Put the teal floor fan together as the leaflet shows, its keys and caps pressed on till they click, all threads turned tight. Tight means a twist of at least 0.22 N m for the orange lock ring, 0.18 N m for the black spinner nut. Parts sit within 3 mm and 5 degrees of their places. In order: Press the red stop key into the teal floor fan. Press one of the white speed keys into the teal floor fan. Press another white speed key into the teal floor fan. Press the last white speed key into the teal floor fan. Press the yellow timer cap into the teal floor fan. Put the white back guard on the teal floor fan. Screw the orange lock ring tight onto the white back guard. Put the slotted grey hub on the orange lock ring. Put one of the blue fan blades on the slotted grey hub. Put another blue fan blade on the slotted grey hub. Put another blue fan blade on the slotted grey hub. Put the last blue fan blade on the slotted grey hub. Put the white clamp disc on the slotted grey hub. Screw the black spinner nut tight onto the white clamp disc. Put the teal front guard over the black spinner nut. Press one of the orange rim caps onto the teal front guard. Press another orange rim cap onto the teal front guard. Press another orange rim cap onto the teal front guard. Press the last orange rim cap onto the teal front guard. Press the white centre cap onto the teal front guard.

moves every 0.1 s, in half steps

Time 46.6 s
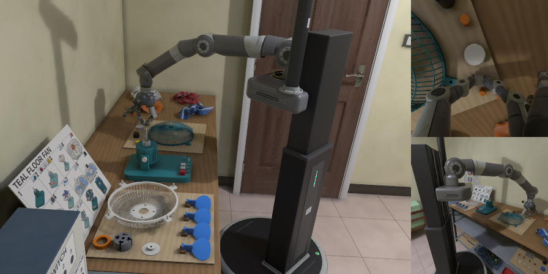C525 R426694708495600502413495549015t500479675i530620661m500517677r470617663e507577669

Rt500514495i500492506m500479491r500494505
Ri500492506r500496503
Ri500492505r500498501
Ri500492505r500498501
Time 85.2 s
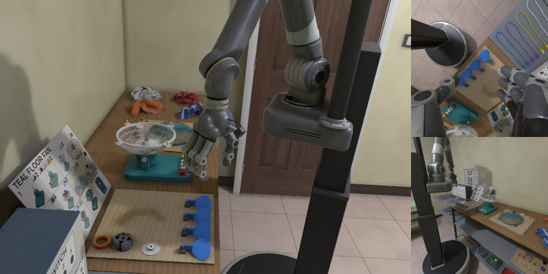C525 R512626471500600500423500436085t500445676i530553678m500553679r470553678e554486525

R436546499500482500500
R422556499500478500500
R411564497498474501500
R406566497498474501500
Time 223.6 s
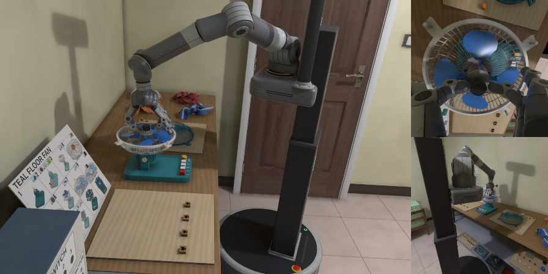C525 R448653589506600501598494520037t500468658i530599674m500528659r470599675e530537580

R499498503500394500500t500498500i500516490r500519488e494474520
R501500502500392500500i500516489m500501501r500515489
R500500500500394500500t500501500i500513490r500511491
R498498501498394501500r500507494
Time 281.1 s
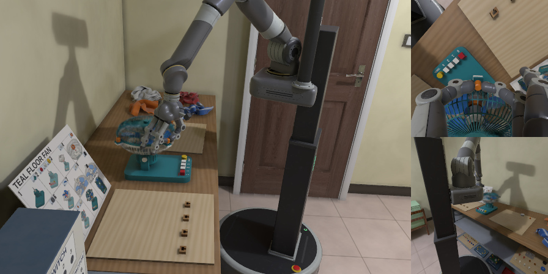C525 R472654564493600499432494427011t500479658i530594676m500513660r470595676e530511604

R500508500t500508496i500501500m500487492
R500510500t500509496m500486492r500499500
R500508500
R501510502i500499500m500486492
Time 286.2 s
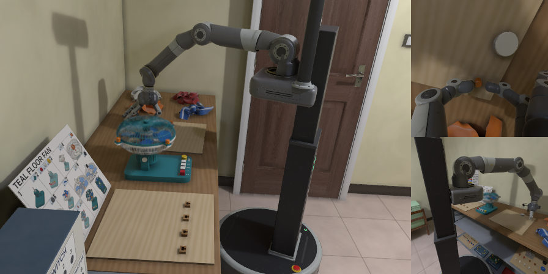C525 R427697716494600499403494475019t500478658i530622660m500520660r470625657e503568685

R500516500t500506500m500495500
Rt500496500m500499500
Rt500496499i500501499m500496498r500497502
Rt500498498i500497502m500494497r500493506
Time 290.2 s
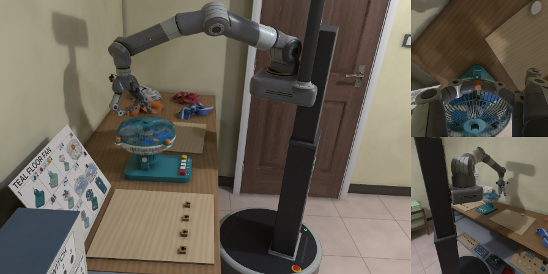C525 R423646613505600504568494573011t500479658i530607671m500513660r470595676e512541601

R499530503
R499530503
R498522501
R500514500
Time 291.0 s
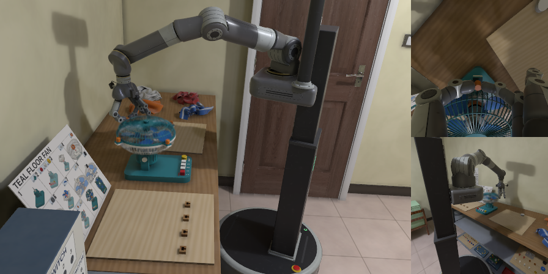C525 R423654614505600504568494573011t500479658i530607671m500513660r470595676e510545601

hold
hold
R500504500t500507497i500502498m500489494r500502499
R500508500t500509496m500485492
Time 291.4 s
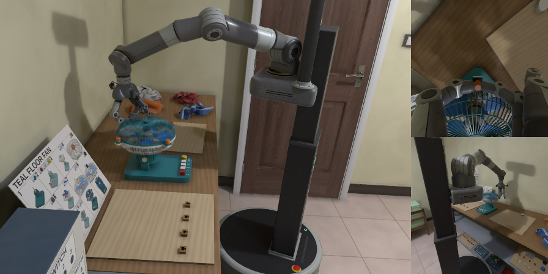C525 R423655614505600504568494573010t500479658i530606672m500513659r470595676e510545601

R500510500r500501500
R500508500t500510496i500504498m500485492r500499501
R502510499t500509496
R502512499
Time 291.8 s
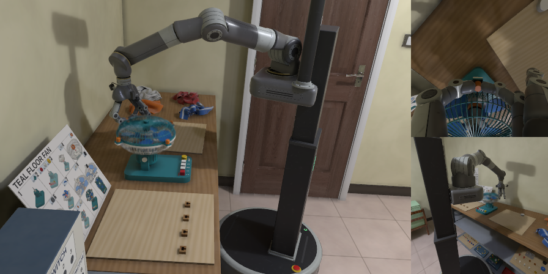C525 R423655614504600504568494573009t500480657i530607671m500512659r470595676e509546601

R502512499
R503514501i500499500
hold
Ri500497502
Rt500509496i500495503m500484492
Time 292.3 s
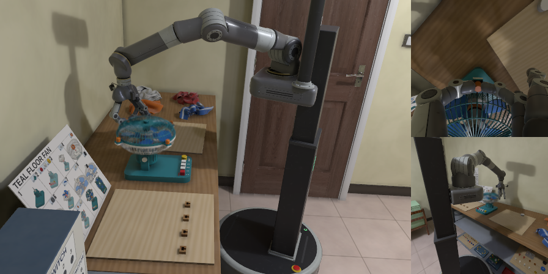C525 R423656614504600504568494573009t500480657i530606671m500512658r470595676e509546602

hold
R502510499t500507497i500499501m500488494
Rt500502499i500502499m500495498
R502506499t500499500i500503498m500500501
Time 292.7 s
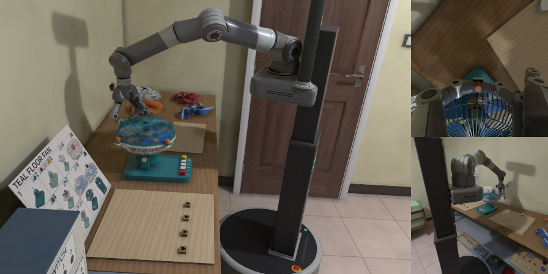C525 R423656614504600504568494573010t500479656i530604673m500513658r470595676e509547602

R503490501t500498500i500502498m500501500
R503474505t500497500i500502499m500503500
R500474533t500496500i500501499m500504499
R499488564t500488501i500513491m500514501r500514492
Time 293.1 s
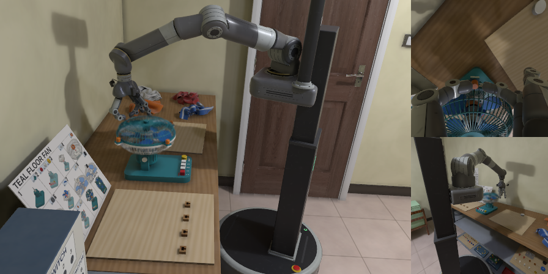C525 R423652618504600504568494573021t500473658i530602674m500517658r470595676e510544603

R499518598t500484504i500517488m500518501r500519489
R498544609t500489502m500515501r500520488
R497554607498500501500t500495500i500511491r500517488e472526548
R499554606t500500499i500507494r500511491
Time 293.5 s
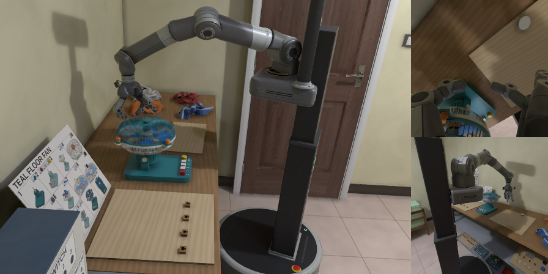C525 R422661641505600504568494573048t500462659i530620661m500533660r470619662e504546613

R500554608t500501499i500506495m500502500r500507494
R497554607t500501499
R499556606
R499556606499500503500
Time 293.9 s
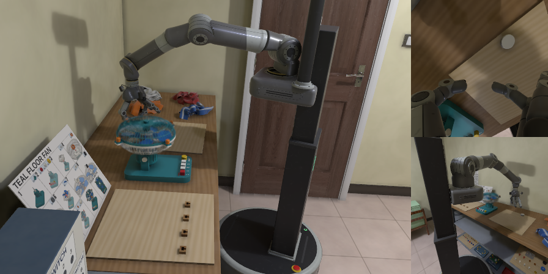C525 R422672662505600504568494573048t500463658i530625657m500535660r470624657e498555627

R497556607
R498554605
R499548591
R498540576
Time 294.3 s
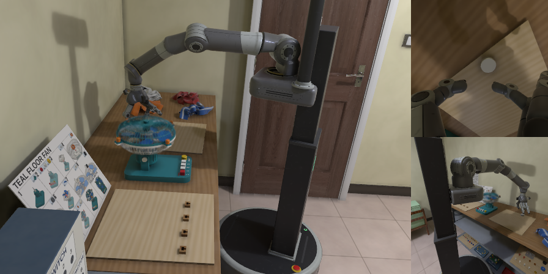C525 R422685687505600503568495573048t500463658i530624657m500535660r470624657e495566643

R498528556
R500518538
R500510518
hold
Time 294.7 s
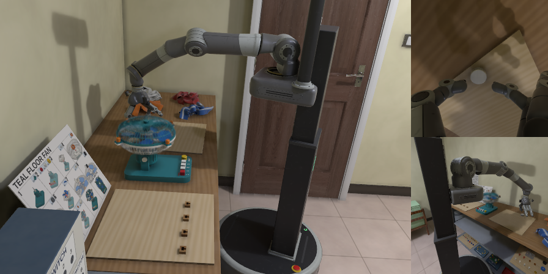C525 R421689694504600503568495573048t500463658i530624657m500535660r470624657e495572651

R500498500501502502500
hold
hold
R498520501
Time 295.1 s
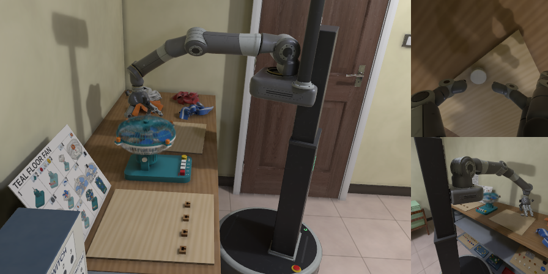C525 R421689694503600503569496572048t500463658i530624657m500535660r470624657e495571650

R498538501
R500542500
R500532500
R500524500
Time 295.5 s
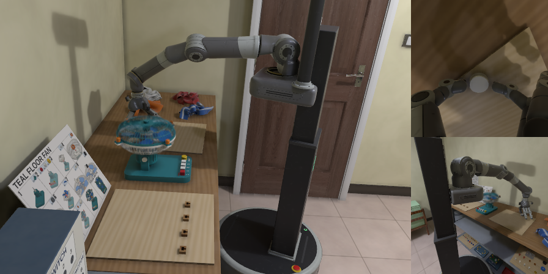C525 R421697694504600503569495572048t500463658i530624657m500535660r470624657e495578652

R500516500
hold
hold
hold
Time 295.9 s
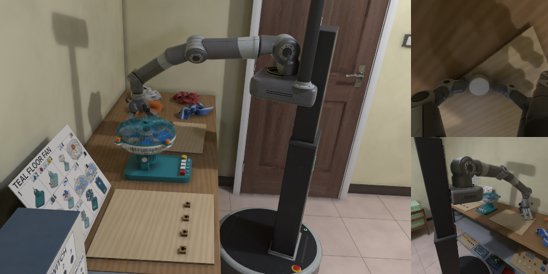C525 R421699694503600503569495572048t500463658i530624657m500535660r470624657e495580653

hold
Rt500504500m500496500
Rm500495500
R500500500t500504500
Rt500506500m500495500
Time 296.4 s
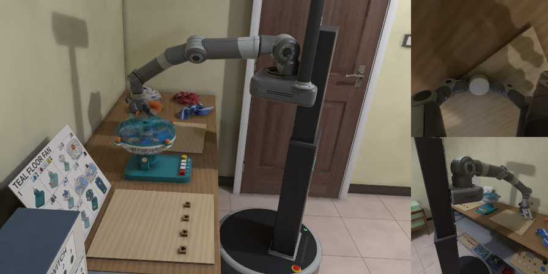C525 R421699694503600503569495572041t500466658i530624657m500531660r470624657e495580653

Rt500506500m500495500
Rt500501500m500498500
Rt500502499i500498502m500495498r500496503
Rt500504498i500493506m500491496r500493506
Rt500505498i500490508m500490496r500492506
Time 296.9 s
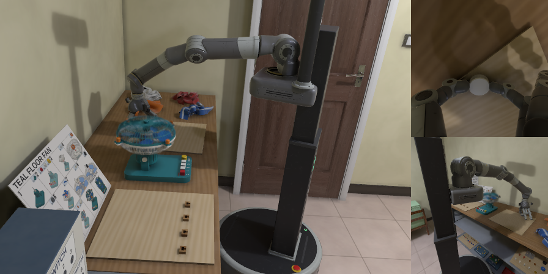C525 R421699694503600503569495572037t500469658i530620661m500529660r470620661e495580653

Rt500506497i500491507m500490496r500492506
Ri500492506r500492506
Rt500506498i500492505r500492505
Ri500492505r500492505
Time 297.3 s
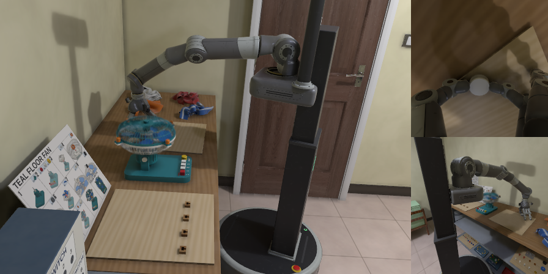C525 R421699694503600503569495572036t500469658i530610668m500528659r470610668e495580653

R500498500i500492505r500492505
R499488498i500492505r500492505
R501474497i500492504r500492505
R502454490r500491504
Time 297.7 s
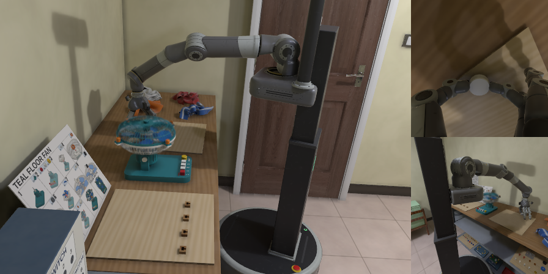C525 R422695694503600503569495572036t500469658i530601674m500528659r470601674e495577652

R505436478498498501500i500496502r500494503
R512424450500498500500i500495502r500495502e502422439
R519420423
R522424406502498499500
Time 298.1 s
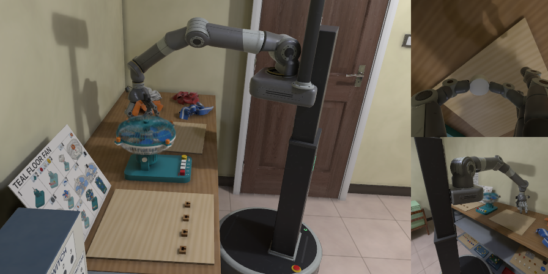C525 R424678681502600503568496573036t500469658i530595676m500528659r470595676e496560639

R526428404
R526432404499498498500
R525432402499496498500
R525432402
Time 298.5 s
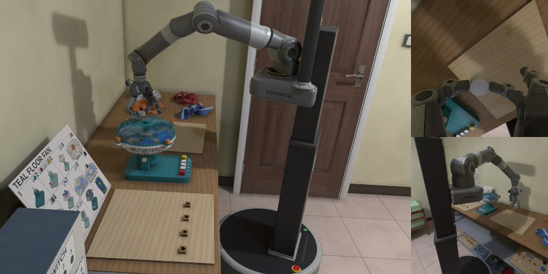C525 R430663659501600503566497575036t500469658i530595676m500528659r470595676e503542622

R525432402501498497500
R523432403501498497500
R523432403501496497500
R524432400
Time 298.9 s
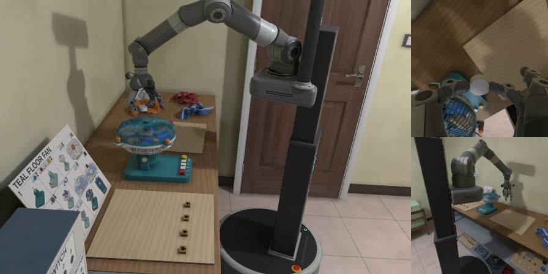C525 R436648637502600504565496576036t500469658i530595676m500528659r470595676e513529609

R524434400499498498500
R525442398499498498500
R526450395501498497500
R528462390501498497500
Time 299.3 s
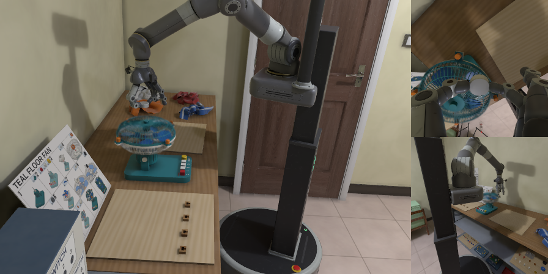C525 R441636614502600504564496577036t500469658i530595676m500528659r470595676e525521598

R527474388499496498500
R524486400
R520492416
R515498438500498500500
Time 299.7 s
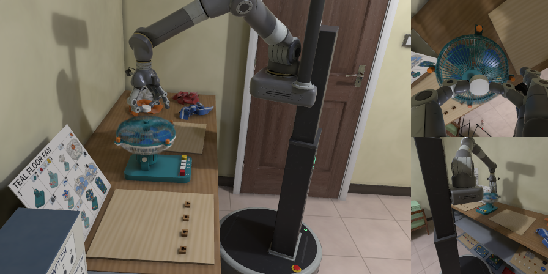C525 R446633593502600504562496578036t500469658i530595676m500528659r470595676e533520590

R511500457
R506500480
hold
hold
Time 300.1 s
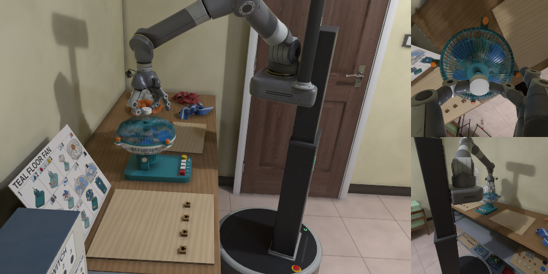C525 R447633589502600504562496578036t500469658i530595676m500528659r470595676e535520587

hold
hold
R500522500t500509496i500501500m500486494r500502499
R498542501498500501500t500512495m500482492r500501500
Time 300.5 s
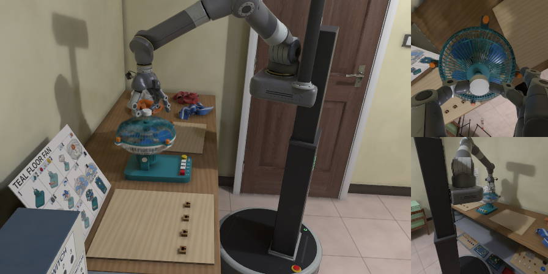C525 R448636589502600503562496578035t500470657i530596676m500528659r470595676e534521587

R498540501e492522488
R500526500i500499500m500481493r500499500e497516488
R502518499e496510495
R501516502
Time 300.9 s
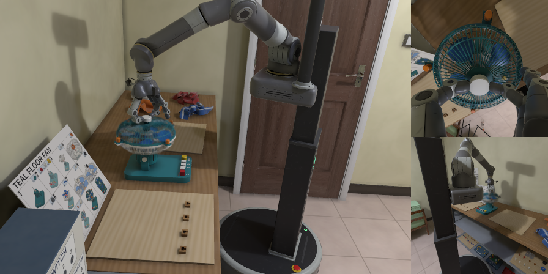C525 R447642589502600503562496579035t500470657i530595676m500528660r470594676e533525586

R499514503
R500512500t500511496m500483493
R502510499
R500510500
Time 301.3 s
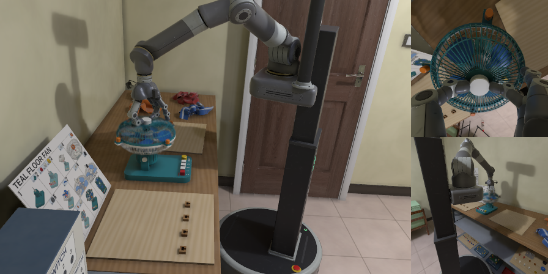C525 R447644589502600503562496579035t500470657i530595676m500528660r470595676e532526585

R500512500t500510496i500499501m500484493r500500501
R501514502
R500516500m500484494
Rt500511496m500482493
